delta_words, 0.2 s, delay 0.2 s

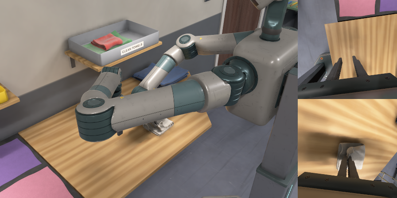R 31 981 1212, 27 92 30, 62 -40 67, 6. L -141 801 958, 0 100 0, -73 0 68, 43. Base. Camera 1015, 0 56 83, 100 0 0

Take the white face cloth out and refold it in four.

R left 2 down 1 near 3 tipaway 0 open 14 L right 0 B500500500
